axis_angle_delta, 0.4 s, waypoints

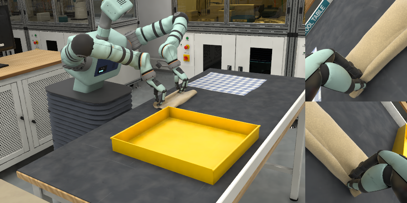R 563 -121 768, -14 0 -99, 99 -1 -14, 0, tips 12 36 105, 18 44 106, 3 43 106. L 565 69 769, -14 0 -99, -99 1 14, 0, tips 12 -32 105, 18 -42 105, 3 -38 105. Base. Camera 1373 -1294 1289, -55 76 -34, 82 57 -5

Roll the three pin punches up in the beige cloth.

right position: -0.6 0.0 0.2; gripper: 8.1; thumb: 0.1 -4.7 -0.1; index: -0.1 4.5 -0.1; middle: 0.1 4.1 0.1
left position: -0.5 0.0 0.3; gripper: 8.1; thumb: 0.0 4.3 -0.2; index: 0.0 -4.5 -0.1; middle: 0.0 -5.1 0.1
